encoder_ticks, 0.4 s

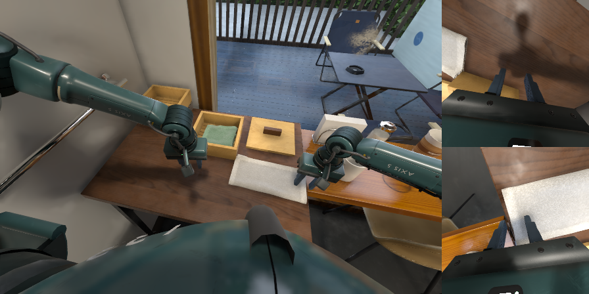R joints 65 46 -86 98 -106 74 -123, 451 -194 15, 1 10 -100, 7 99 10, 38. L joints 101 40 -126 117 -106 61 -89, 416 173 70, 17 3 -99, -17 99 0, 40. Torso joints 409. Base. Head 11 49. Camera 105 16 534, 65 13 -75, 20 -98 0
2789,2570,1066,3161,837,2885,646,38,3202,2501,619,3375,842,2737,1031,40,409,0,0,2048,2178,2601

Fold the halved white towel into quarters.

2790,2554,1063,3157,830,2893,659,19,3203,2501,620,3375,844,2738,1030,40,409,0,0,2048,2179,2601
